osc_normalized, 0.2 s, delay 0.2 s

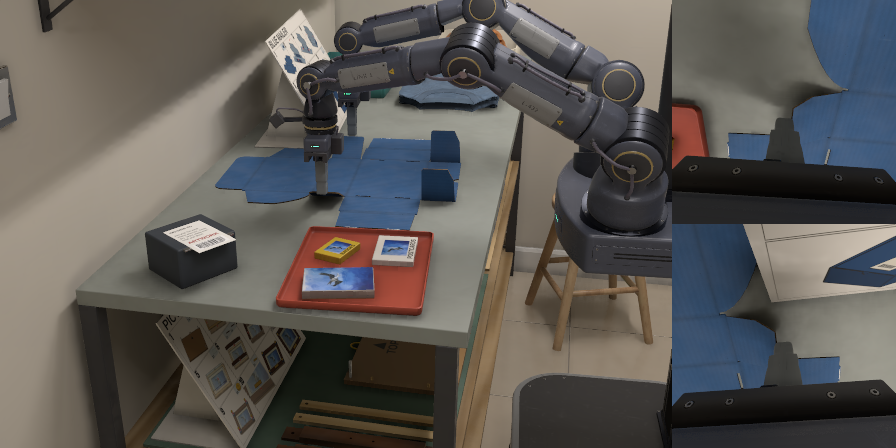R 660 -248 879, -1 -1 -100, 2 -100 1, 0. L 653 137 880, 0 1 -100, 2 -100 -1, 0. Base. Camera 284 1783 1540, 19 -90 -40, -98 -19 -2

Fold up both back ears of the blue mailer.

[-0.001, 0.051, -0.040, 0.000, 0.000, 0.000, 1.00, -0.001, -0.047, -0.046, 0.000, 0.000, 0.000, 1.00, 0.000, 0.000, 0.000]
